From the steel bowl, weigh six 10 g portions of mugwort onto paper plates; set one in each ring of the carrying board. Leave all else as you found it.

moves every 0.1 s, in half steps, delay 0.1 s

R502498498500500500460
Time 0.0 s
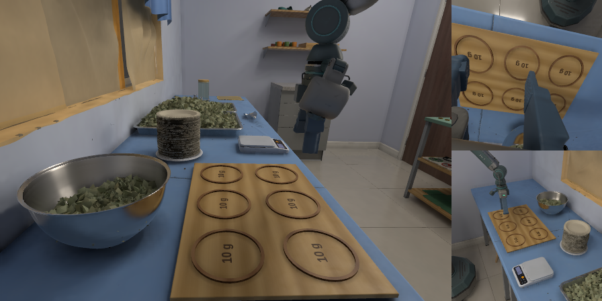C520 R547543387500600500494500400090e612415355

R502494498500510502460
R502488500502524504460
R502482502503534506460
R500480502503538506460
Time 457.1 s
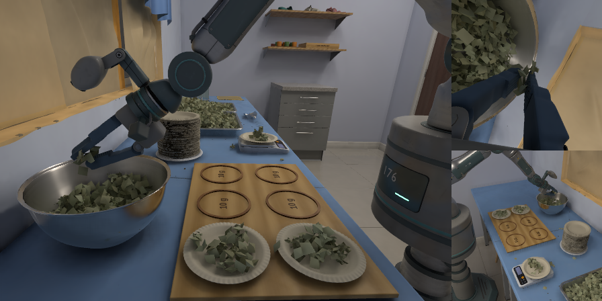C520 R432540362420559488442419491012e551435381

hold
hold
hold
hold
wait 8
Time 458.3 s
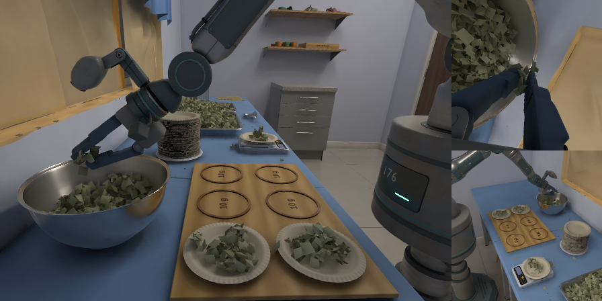C520 R432540362420559488442419491012e551435381

hold
hold
hold
hold
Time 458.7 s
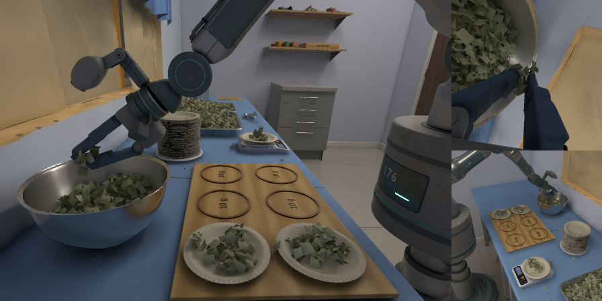C520 R432540362420559488442419491012e551435381

hold
hold
hold
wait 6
R510498501502500486506
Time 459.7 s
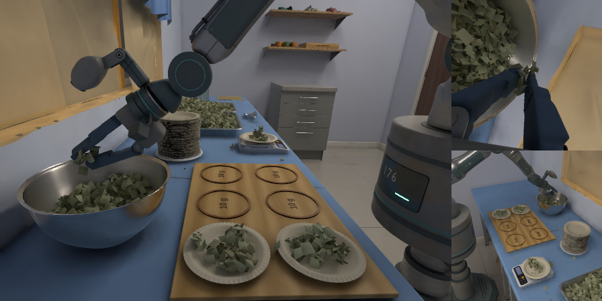C520 R432540362420559488442419491012e551435381

R520498503502500474511
R526494504503500466500
R527496506505500466506
R526496504505500466500
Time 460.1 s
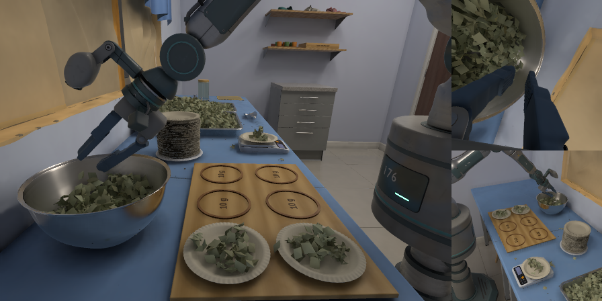C520 R435540362431572490429431490027e552433381

R526498502505500466506
R526498504505500466500
R526496504505500466505
R526496504505500466500
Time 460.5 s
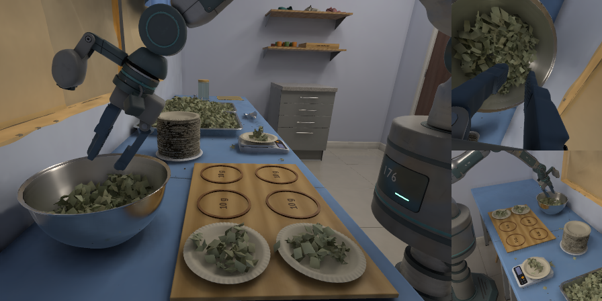C520 R440540363450586492415449487039e552433381

R524494503505500468500
R518496503503500478500
hold
hold
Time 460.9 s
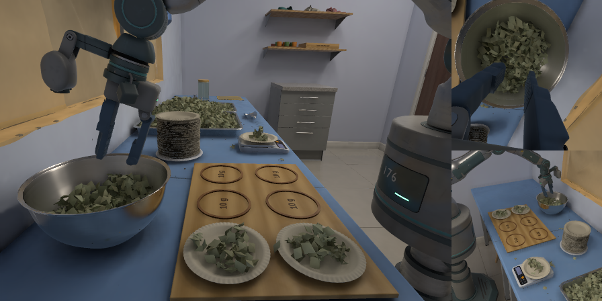C520 R444540363466594495407466486040e550437380

hold
R474524496500500500515
R447552492500500498531
R431576490
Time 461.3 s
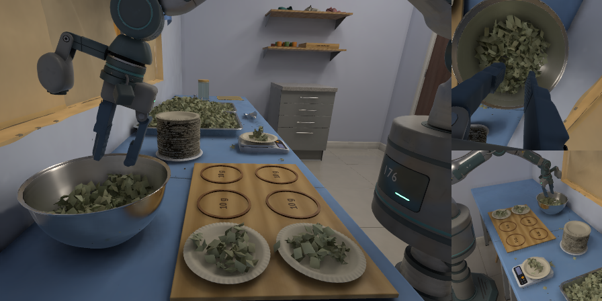C520 R441543363467594495407466486040e549439380

R433574490500500500529
R450570493
R468570495500500502500
R484568498
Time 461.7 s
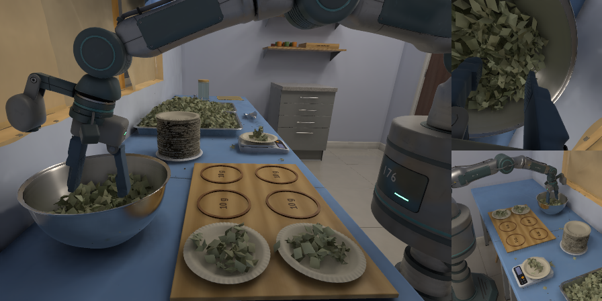C520 R428558361468595495406468486075e540467379

R496568499
R502564500
R506560501500500502484
R516538504
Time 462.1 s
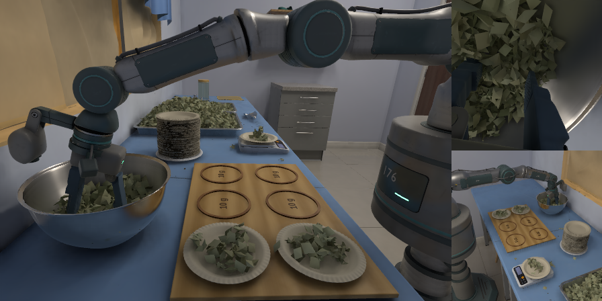C520 R426572361468595495406468486075e538484379

R527514506500500500469
R535496507
R538502505500500500484
R536504505
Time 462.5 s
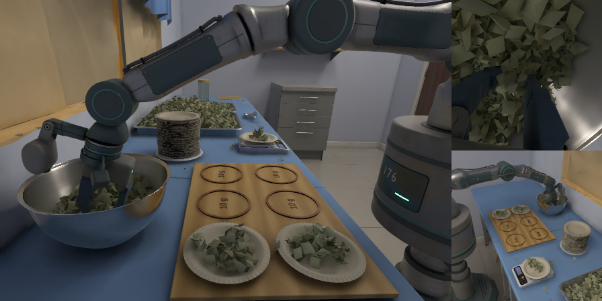C520 R431576362468595495406468486039e539479379

R536506505500500500483
R535510507
R532512504
R522508503
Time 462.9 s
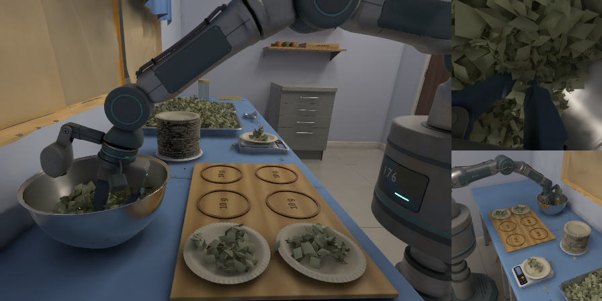C520 R438578363468594495407467486013e540469379

hold
hold
R502492502500500502500
R500464502499500510500
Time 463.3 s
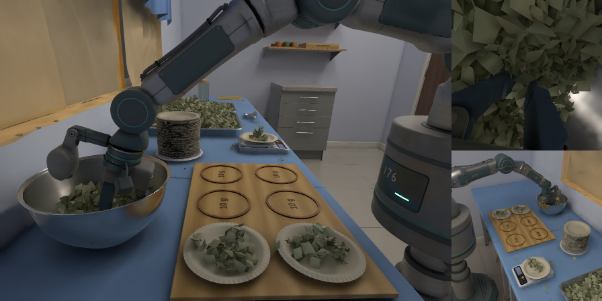C520 R439579363468595495406467486013e540467379

R498430500497500518500
R496408499496500526500
R494408499496500530500
R488416500495500534500
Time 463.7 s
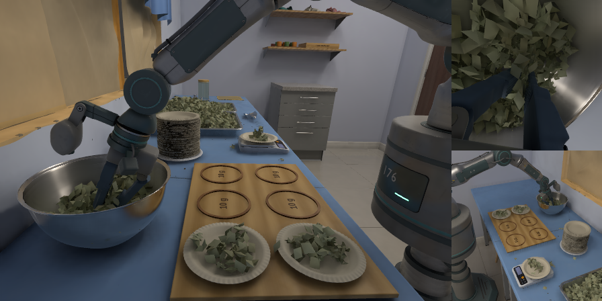C520 R439566363455589493412455487013e543454379

R482424499495500538500
R480428499494500540500
R480428497494500540500
R482426497494500540500
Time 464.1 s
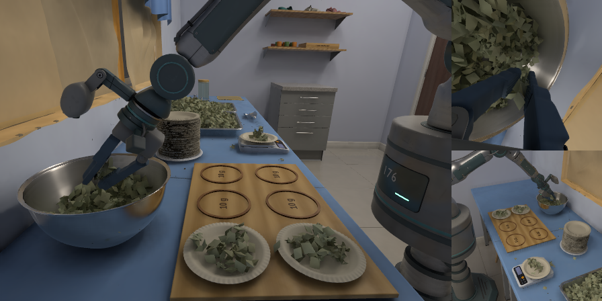C520 R435551362434574490426433489013e548441380

R486430498495500536500
R492452499497500524500
hold
hold
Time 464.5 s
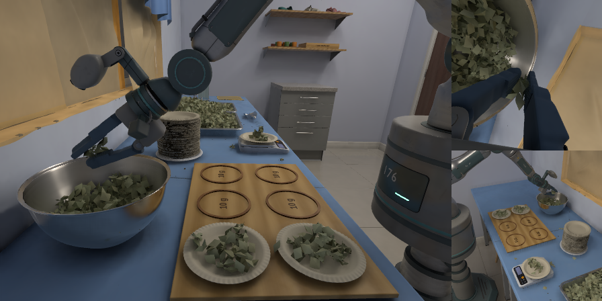C520 R432539362420559488441419491013e551435381

hold
hold
hold
hold
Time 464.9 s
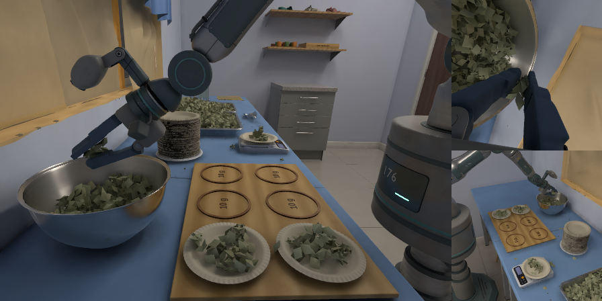C520 R432540362420559488442419491013e551435381

hold
hold
hold
hold
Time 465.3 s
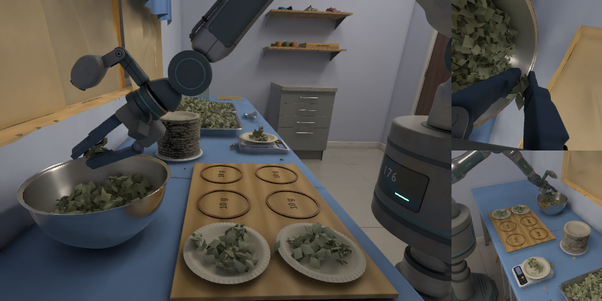C520 R432540362420559488441419491013e551435381

hold
hold
hold
hold
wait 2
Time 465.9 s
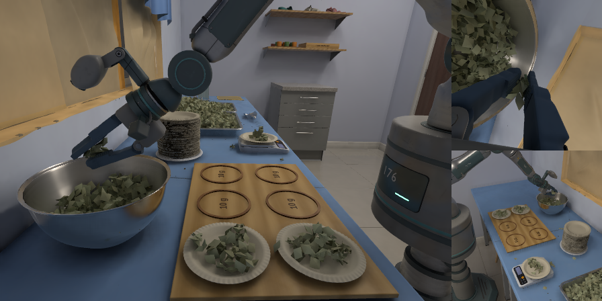C520 R432540362420559488441419491013e551435381

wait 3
R502494514500502500500
R504490531500504500500
R506484555500508502500
R511478574500510502500
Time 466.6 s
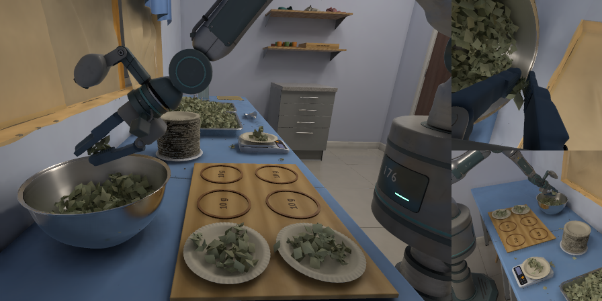C520 R432539365420559489441419492013e552434382

R515474596500514500500
R520470608500514500500
R526470616500516500500
R528470617500516500500
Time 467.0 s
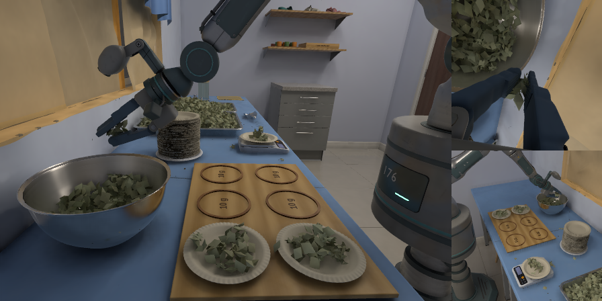C520 R435534385419559496441419498013e554429389

R529470615500518500500
R533474614502518500500
R538476613502518500500
R542482614500518498500
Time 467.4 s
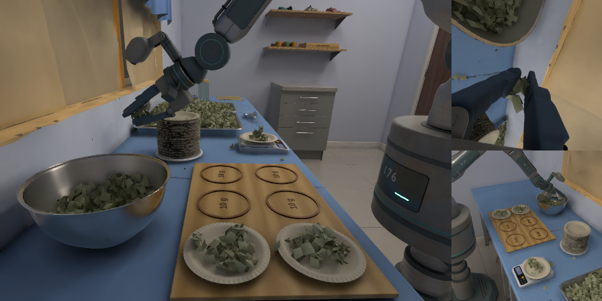C520 R441529407419558506442419504013e558423399

R545486612500518500500
R548492611500518500500
R553496609502518500500
R557498607502518500500
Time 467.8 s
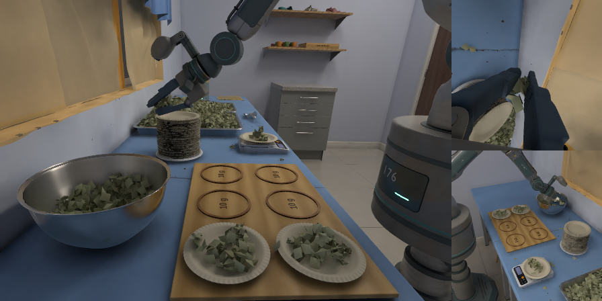C520 R449527430420559515442419512013e563419408

R560498606502518500500
R563496604500520500500
R568496601500520500500
R571496599500520500500
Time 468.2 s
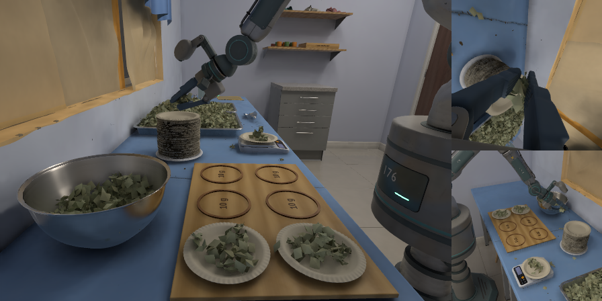C520 R461527451423559525444419519013e568416416

R573496597502518499500
R575498593502518499500
R580498590502520499500
R582496588500520500500
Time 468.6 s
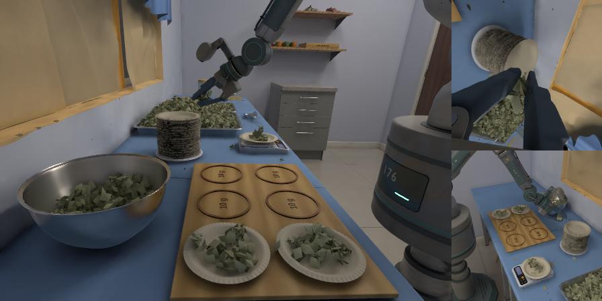C520 R475527471427559534447419525013e574413424

R588500586500520500500
R589506584500520500500
R589516577502520499500
R591526573502520499500
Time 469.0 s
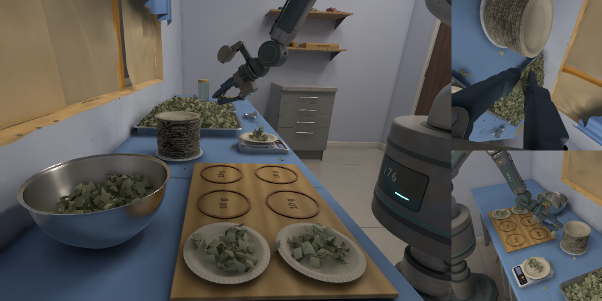C520 R492528489432559543451419532013e580411431

R591540566502520499500
R590548563500518500500
R591554558500518500500
R591554557502518499500
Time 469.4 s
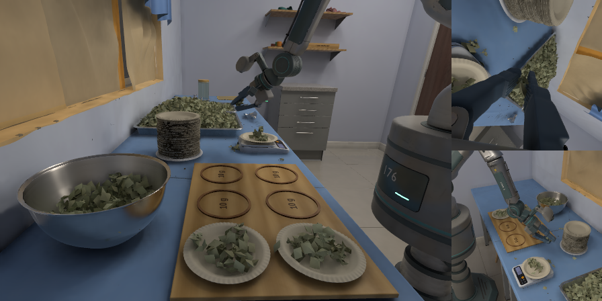C520 R510537502438559552455419538013e583414440

R593556551502520499500
R589556546501518499500
R575560536500514500500
R556562522499510499500
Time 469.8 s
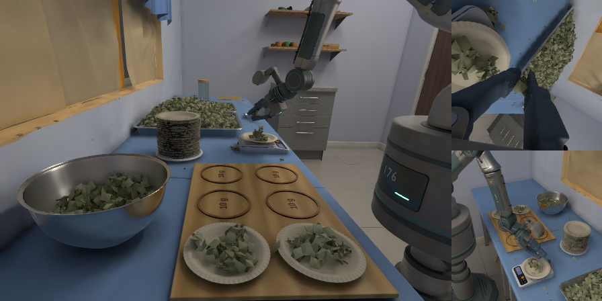C520 R527549513445559559460419543013e585420451

R531548507488506489500
R518528495477504480504
R510508488471502475500
R510504488470500474520
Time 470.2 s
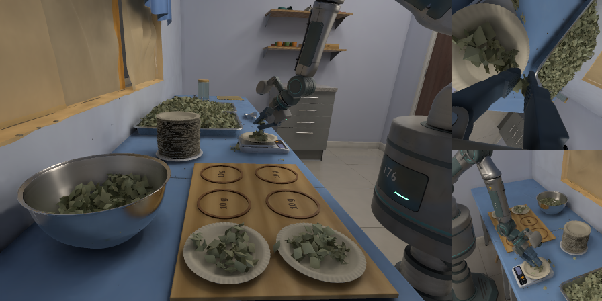C520 R533558514452569554455428552014e586425456

R503498497468500473500
R495494506468500473520
R485492514470500474500
R484494518471500475512
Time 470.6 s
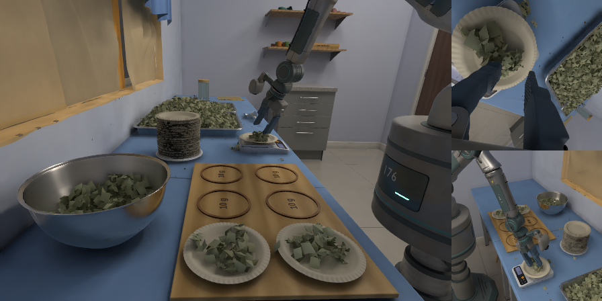C520 R533558515467586538443450565051e588421453

R491496513482500484500
R499496504492500494500
hold
hold
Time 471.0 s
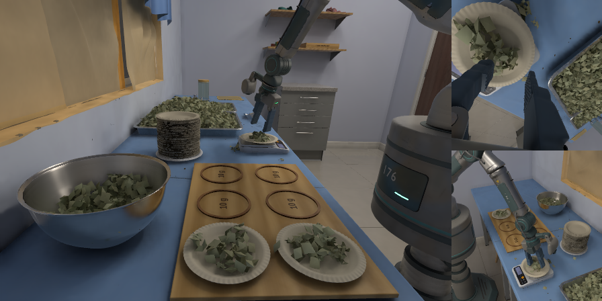C520 R531558517476593528439463570059e586423455

hold
hold
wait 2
R501498496
hold
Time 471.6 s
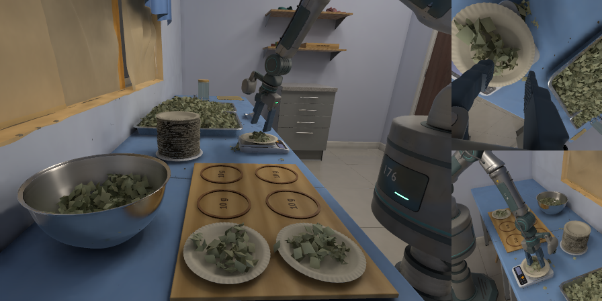C520 R531558517475593528439463570059e586423455

hold
hold
R513480472498498499503
R524468441498494499508
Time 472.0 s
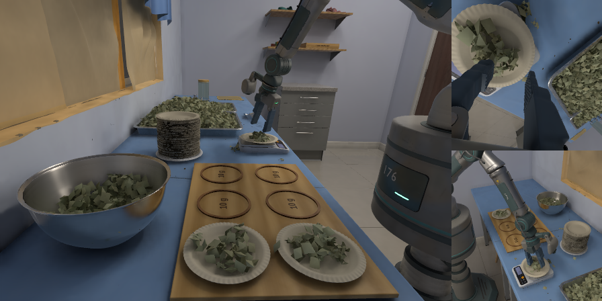C520 R531558517475593528439463570059e586423455

R533468415498492499500
R541486405497494497506
R545498403497494497500
R543500409497494497500
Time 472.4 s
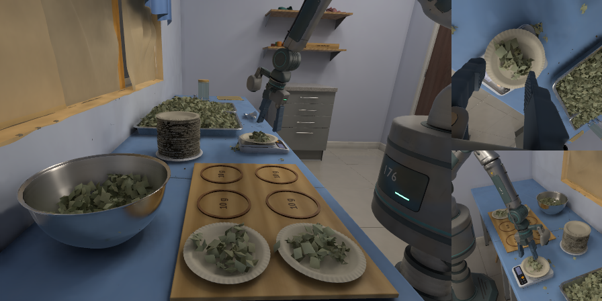C520 R537554502475593526436464568072e589414447

R529498440
hold
R501498496
hold
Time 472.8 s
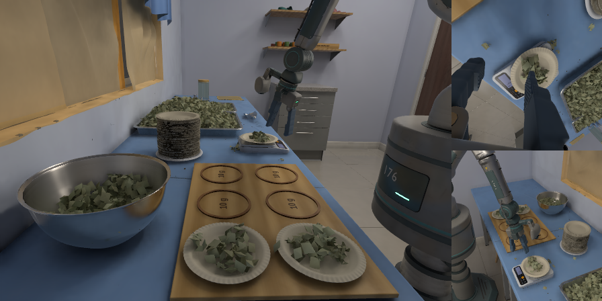C520 R543554490475594525434465567072e591410443

hold
R457490481500490500500
R415486464500482500497
R389482450500478500500
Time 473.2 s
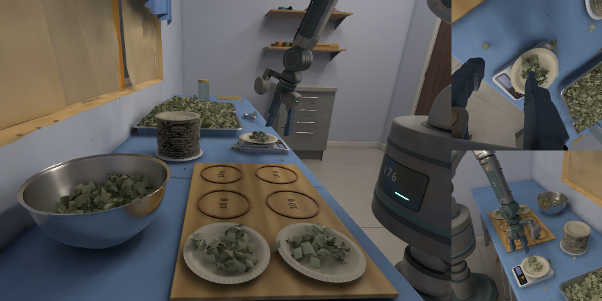C520 R541554489475594524433466566072e590410442

R392482444500478500496
R396480439500478500500
R398482435500478500500
R401484431500478503500
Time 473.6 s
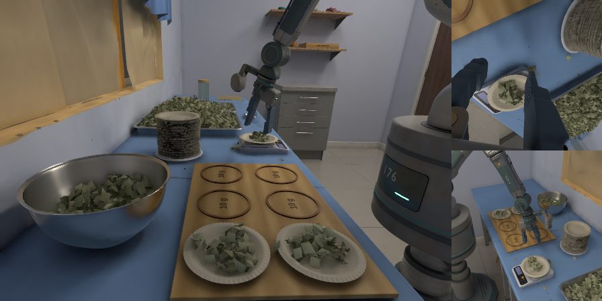C520 R519551479473594520423466555068e581412435

R403484427499478503496
R408482423499478503500
R410482418499480503500
R413482414498480501500
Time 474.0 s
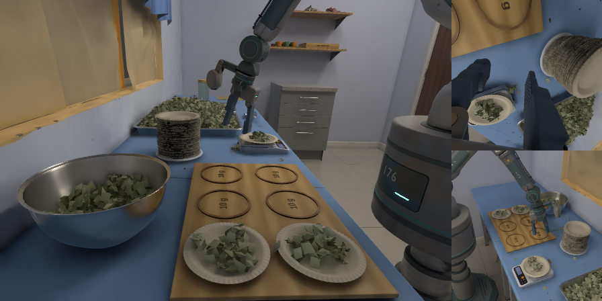C520 R499548465470594516416466542064e574415427

R417482413498480501500
R420482411501480502500
R425484407501480502496
R427484403499480503500
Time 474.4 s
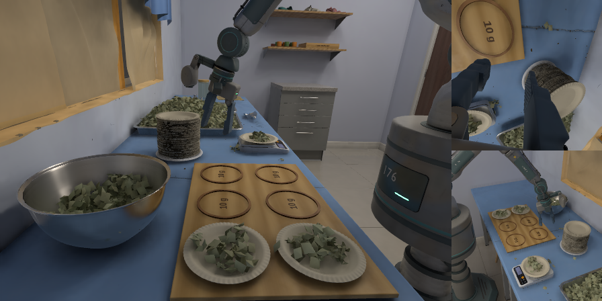C520 R482545448468594511411466531064e567418419

R431484402498480501495
R437486399498482501500
R440484395500482502500
R443484393500482502500
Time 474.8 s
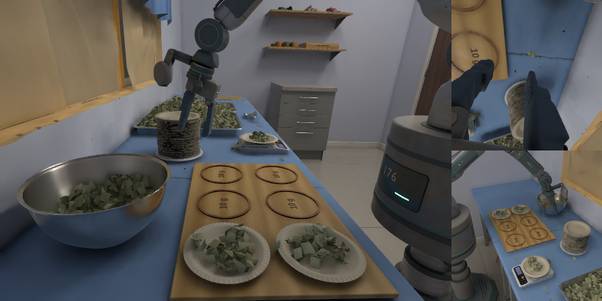C520 R468543428467594507408467519059e561421410

R446484392498480502497
R450484390498482502500
R455484388498482500500
R459484387500482500500
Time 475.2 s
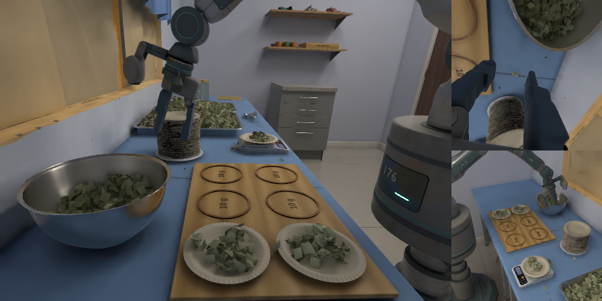C520 R457540407466594503406466507056e557425400

R460486386500482502497
R466490385498482502500
R469492384498482502500
R475504385498482500500
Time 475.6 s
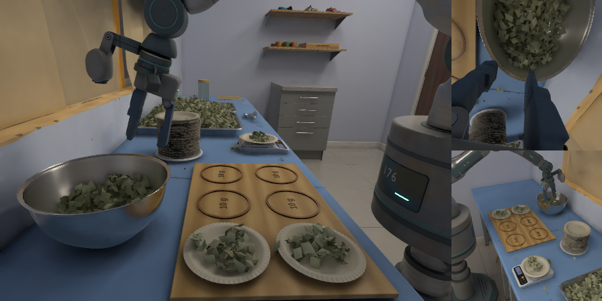C520 R448538384466594499406466495053e553430390

R478512392500484502500
R489514431
hold
hold
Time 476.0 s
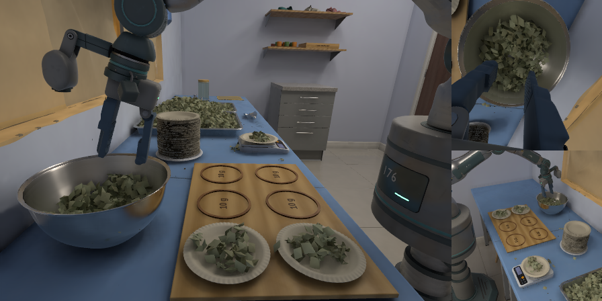C520 R444540363467594496407466486053e550437380

R501494504498500500500
hold
hold
hold
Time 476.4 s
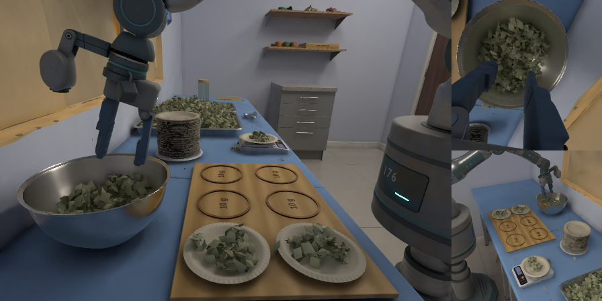C520 R444540363466594495407466486053e550437380

hold
R502498502
R503498505
hold
hold
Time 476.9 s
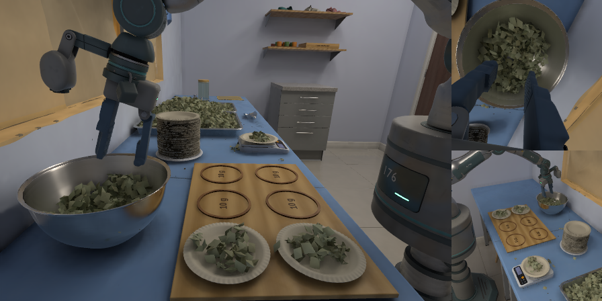C520 R444540363467594495407466486053e550437380

R502496502
hold
hold
R501506494500484498500
R499514490500470498500
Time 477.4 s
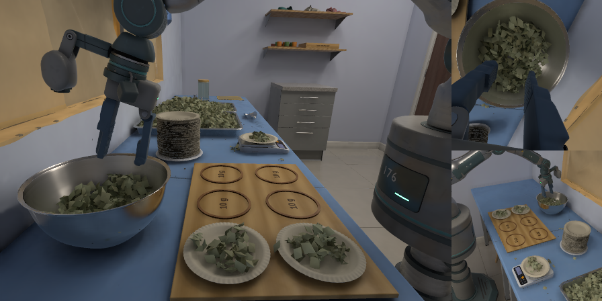C520 R444540364467594495407466486053e550437381

R498520487501462496500
R499518489501462496500
R500516487501462496500
R500518489501464496500
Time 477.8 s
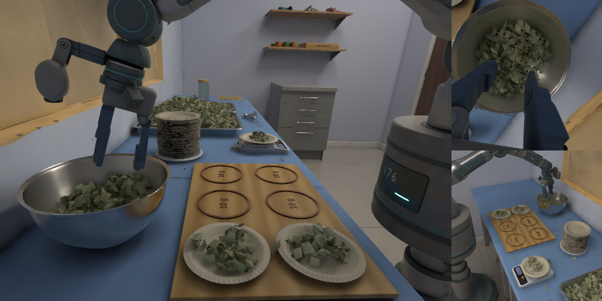C520 R443543361471595489412469465053e548442381

R499518488502464496500
R500520488500462496500
R500518488500462496500
R500518490502464497500
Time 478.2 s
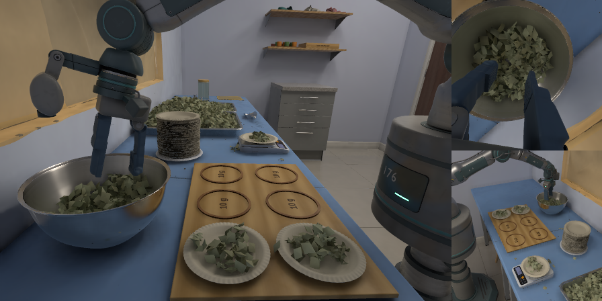C520 R443548359477596483423472443053e545449382

R499518489503464497500
R500522489503462497500
R499524490503462497500
R500530490503464497500
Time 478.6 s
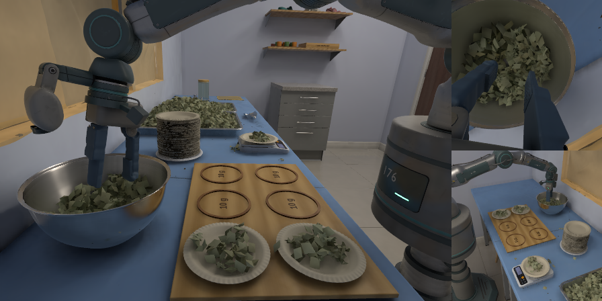C520 R442552357485597481440475424053e541459382

R500540490503464498500
R501552490503466498500
R503564494502478499500
R505570498500490500500
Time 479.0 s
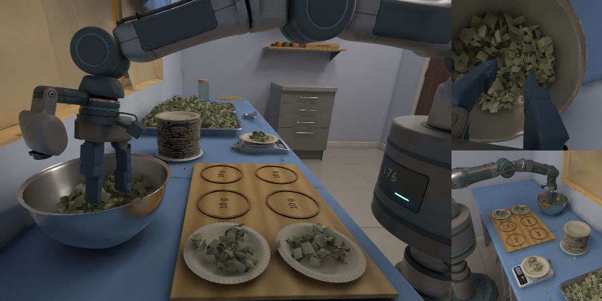C520 R441560354492598480460479411053e538476381

R507570501e507614501
R510566504501500502489e506606500
R511544506e503556501
R510516509501500502478e497500503
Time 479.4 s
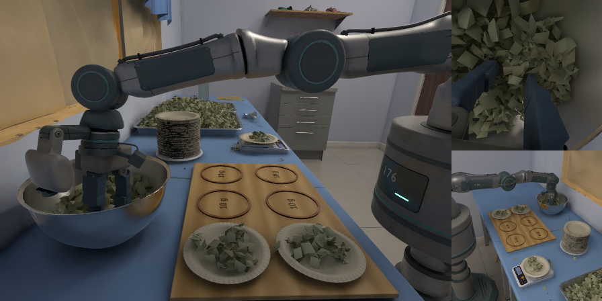C520 R441575354493598481464479409053e539497380

R510500513e494464507
R512500515500500500489
R514502514
R514504514500502500490
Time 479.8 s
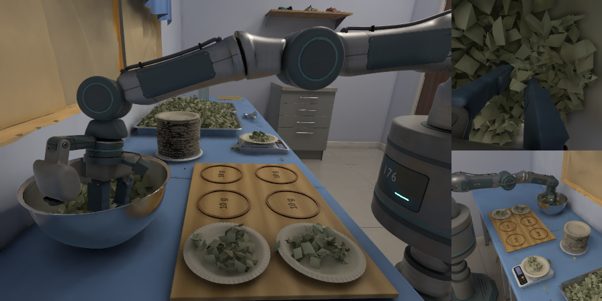C520 R441577356493598481464479409020e538493381

R512502515
R512500513
R509498507
hold
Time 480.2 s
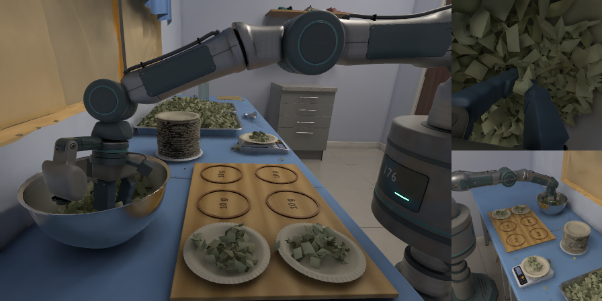C520 R443579359493598481464479409010e538487382

hold
R505492502498500501500
R504468500493500503500
R504440499485500506500
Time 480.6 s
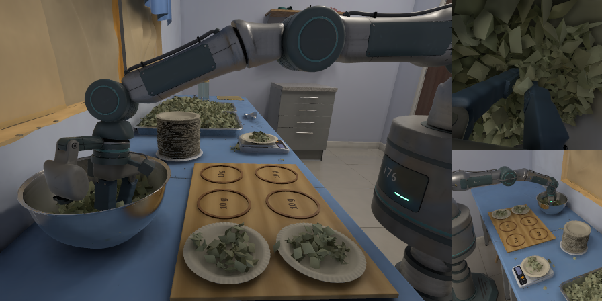C520 R443579359492598481464479409010e538485383

R503422497481500507500
R502426499484502509500
R496444501492514507500
R495462504501526508500
